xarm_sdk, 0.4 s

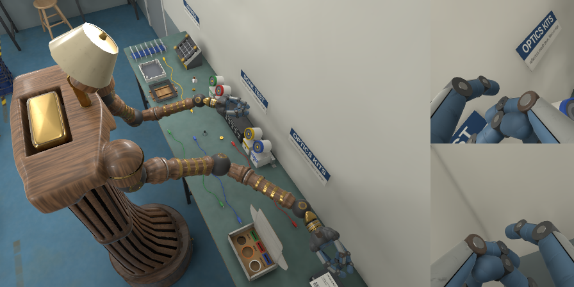R 701 -847 455, 2 -100 -1, -34 0 -94, 0, tips 0 19 149, 19 0 179, 0 -23 112, -19 0 179. L 795 96 388, 74 -67 2, -67 -74 11, 0, tips 0 -18 152, 20 0 179, 0 23 111, -20 0 179. Base. Camera 144 -924 1688, 24 54 -80, 91 -42 -2
right.set_servo_cartesian([700.6, -847.5, 454.7, -90.5, -19.7, -178.9])
right.set_gripper_position(0)
right.move_thumb(0.0, 18.7, 149.3)
right.move_index(19.4, 0.0, 178.9)
right.move_middle(0.0, -23.3, 111.5)
right.move_ring(-19.4, 0.0, 178.9)
left.set_servo_cartesian([794.5, 96.0, 388.1, 81.6, -83.4, 56.2])
left.set_gripper_position(0)
left.move_thumb(0.0, -18.1, 151.8)
left.move_index(19.6, 0.0, 178.7)
left.move_middle(0.0, 23.1, 111.4)
left.move_ring(-19.6, 0.0, 178.7)
base.move(0.0, 0.0, 0.0)

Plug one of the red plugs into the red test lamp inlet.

right.set_servo_cartesian([747.7, -877.3, 443.6, -84.5, -43.3, -162.7])
right.move_thumb(0.0, 23.9, 143.4)
right.move_index(19.3, 0.0, 179.0)
right.move_middle(0.0, -25.7, 113.4)
right.move_ring(-19.3, 0.0, 179.0)
left.set_servo_cartesian([808.5, 70.9, 393.7, 52.1, -73.1, 93.2])
left.move_thumb(0.0, -23.8, 143.8)
left.move_index(19.5, 0.0, 178.8)
left.move_middle(0.0, 25.6, 112.9)
left.move_ring(-19.5, 0.0, 178.8)
base.move(-0.1, 0.1, 0.0)
